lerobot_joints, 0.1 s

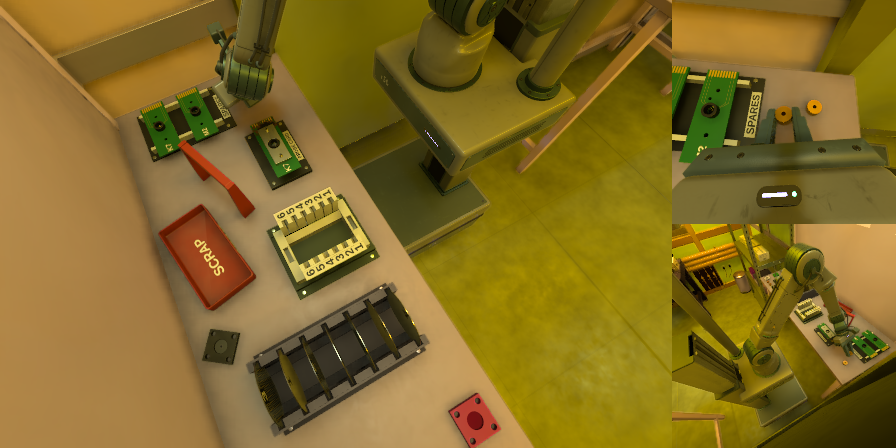R joints -6 34 -11 121 -66 42 -46, 496 -177 890, 4 -69 -72, -98 -16 9, 22. Torso joints 507. Base. Camera 546 428 1440, -15 -35 -93, -88 47 -4
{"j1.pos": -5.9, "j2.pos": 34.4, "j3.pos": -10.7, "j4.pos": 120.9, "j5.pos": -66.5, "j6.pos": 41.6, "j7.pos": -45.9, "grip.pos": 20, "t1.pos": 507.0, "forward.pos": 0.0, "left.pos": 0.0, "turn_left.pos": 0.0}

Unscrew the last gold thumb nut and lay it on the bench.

{"j1.pos": -11.2, "j2.pos": 37.0, "j3.pos": -15.1, "j4.pos": 122.9, "j5.pos": -74.5, "j6.pos": 41.7, "j7.pos": -29.5, "grip.pos": 0, "t1.pos": 507.2, "forward.pos": 0.0, "left.pos": 0.0, "turn_left.pos": 0.0}
